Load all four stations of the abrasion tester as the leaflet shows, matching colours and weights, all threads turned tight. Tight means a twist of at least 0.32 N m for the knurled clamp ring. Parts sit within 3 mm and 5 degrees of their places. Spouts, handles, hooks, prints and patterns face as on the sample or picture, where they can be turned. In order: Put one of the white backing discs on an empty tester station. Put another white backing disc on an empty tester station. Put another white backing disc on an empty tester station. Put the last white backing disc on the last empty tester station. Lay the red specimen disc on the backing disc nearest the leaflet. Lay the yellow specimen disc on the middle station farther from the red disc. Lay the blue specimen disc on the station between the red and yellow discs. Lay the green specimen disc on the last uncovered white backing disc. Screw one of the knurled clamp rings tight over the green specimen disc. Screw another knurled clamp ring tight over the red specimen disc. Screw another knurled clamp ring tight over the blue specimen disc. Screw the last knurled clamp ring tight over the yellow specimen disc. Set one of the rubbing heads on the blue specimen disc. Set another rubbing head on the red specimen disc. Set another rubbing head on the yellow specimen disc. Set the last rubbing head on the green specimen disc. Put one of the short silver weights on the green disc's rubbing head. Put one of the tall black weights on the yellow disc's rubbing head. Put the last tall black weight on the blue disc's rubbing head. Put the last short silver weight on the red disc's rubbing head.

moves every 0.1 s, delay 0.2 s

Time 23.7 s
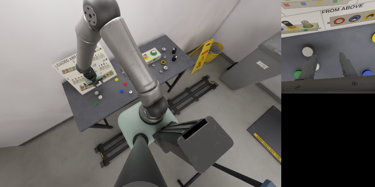C568 R414668337501600500585500552047e469538331

R489505490
R492504493
R495504496
R497503498
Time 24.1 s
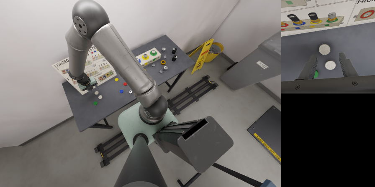C568 R405671329500600500585500552047e461542327

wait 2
R500500500
hold
R500502500
R500511500
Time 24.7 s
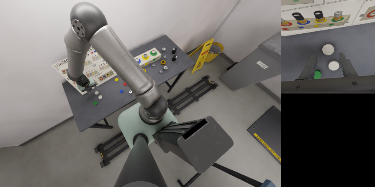C568 R403672328500600500585500553047e460542327

R500519500
R499520501
R500518501
R500514500
